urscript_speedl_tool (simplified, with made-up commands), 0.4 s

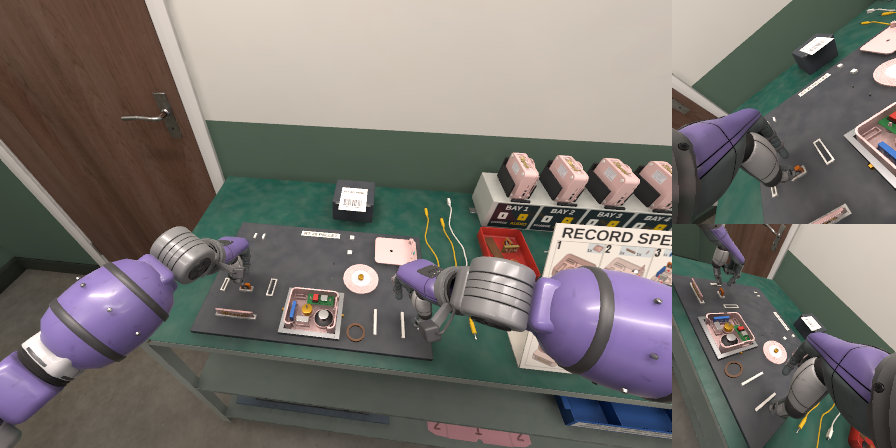R 132 487 275, 0 100 1, -38 0 93, 26, tips 15 18 125, 15 75 125, 6 44 74, -10 40 66. L -210 550 391, 0 100 0, -12 0 -99, 6, tips 15 -32 124, 15 -61 126, 7 -43 74, -10 -40 66. Base. Head 5 45. Camera 623, 0 70 71, 100 0 0

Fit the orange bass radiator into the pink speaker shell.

right: speedl(in_tool([0.000, 0.000, 0.000, 0.00, 0.00, 0.00]), a=5)
right: rq_move(184)
right: set_thumb([0.000, 0.000, 0.000])
right: set_index([0.000, 0.000, 0.000])
right: set_middle([0.000, 0.000, 0.000])
right: set_ring([0.000, 0.000, 0.000])
left: speedl(in_tool([-0.002, -0.001, 0.029, 0.00, 0.00, 0.00]), a=5)
left: rq_move(241)
left: set_thumb([0.000, 0.000, 0.000])
left: set_index([0.000, 0.000, 0.000])
left: set_middle([0.000, 0.000, 0.000])
left: set_ring([0.000, 0.000, 0.000])
set_base([0.000, 0.000, 0.000])
set_head([0.00, 0.00])
